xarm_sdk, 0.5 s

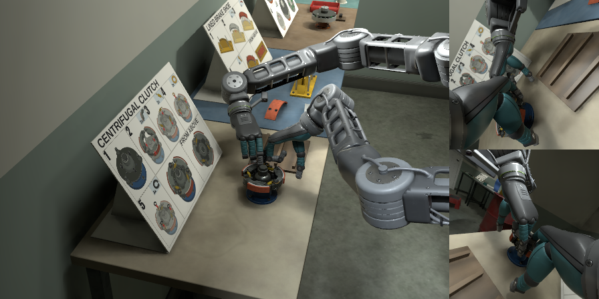R 496 -289 48, -13 36 -92, -8 93 37, 51, tips 16 2 125, 15 93 125, 6 44 74, -10 40 66. L 439 -251 54, 13 27 -95, -89 45 0, 56, tips 15 2 124, 16 -96 125, 6 -43 74, -10 -40 66. Base. Camera 656 793 802, -6 -84 -55, -100 7 1
right.set_servo_cartesian([496.4, -289.4, 47.7, 158.1, -5.1, -173.2])
right.set_gripper_position(455)
right.move_thumb(15.6, 1.8, 124.9)
right.move_index(14.8, 92.9, 125.0)
right.move_middle(6.3, 43.5, 74.1)
right.move_ring(-9.8, 40.3, 66.1)
left.set_servo_cartesian([439.4, -251.5, 54.1, 180.0, 17.6, -116.6])
left.set_gripper_position(499)
left.move_thumb(15.3, 1.7, 124.0)
left.move_index(15.8, -95.8, 125.5)
left.move_middle(6.2, -43.5, 74.4)
left.move_ring(-9.8, -40.2, 66.1)
base.move(0.0, 0.0, 0.0)

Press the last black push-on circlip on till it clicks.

right.set_servo_cartesian([497.1, -288.3, 43.5, 158.1, -5.1, -173.2])
right.set_gripper_position(450)
right.move_thumb(15.6, 1.7, 124.9)
right.move_index(14.8, 91.9, 126.0)
right.move_middle(6.3, 43.6, 74.8)
right.move_ring(-9.8, 40.3, 66.2)
left.set_servo_cartesian([440.5, -249.5, 56.1, 180.3, 17.7, -116.0])
left.set_gripper_position(488)
left.move_index(11.8, -92.8, 125.5)
left.move_middle(6.3, -43.5, 74.5)
left.move_ring(-9.8, -40.2, 65.8)
base.move(0.1, 0.0, 0.0)
